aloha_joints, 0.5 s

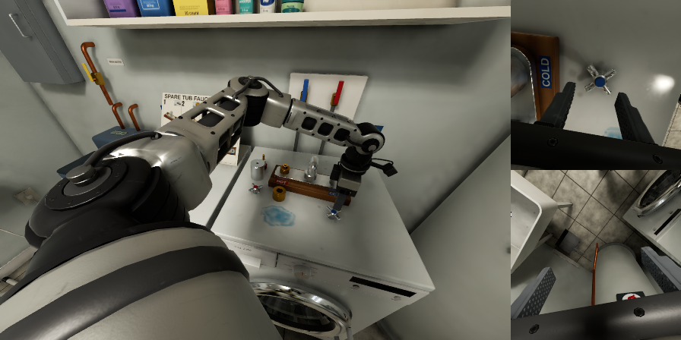R joints -12 133 39 94 -45 104 -151, 358 -310 420, 0 0 -100, 0 100 0, 110. L joints 97 38 -111 84 -83 74 -19, 509 215 80, 0 0 -100, -89 -46 0, 52. Torso joints 439. Base. Head 55 38. Camera 90 70 475, 46 64 -61, 82 -58 0
[1.697, 0.670, -1.943, 1.469, -1.441, 1.289, -0.326, 0.47, -0.214, 2.319, 0.678, 1.635, -0.792, 1.813, -2.633, 1.00, 0.439, 0.000, 0.000, 0.000, 0.953, 0.659]

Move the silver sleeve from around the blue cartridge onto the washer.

[1.760, 0.578, -1.859, 1.094, -1.344, 1.486, -0.732, 0.67, -0.214, 2.319, 0.678, 1.635, -0.792, 1.813, -2.633, 1.00, 0.438, 0.000, 0.000, 0.000, 0.952, 0.659]
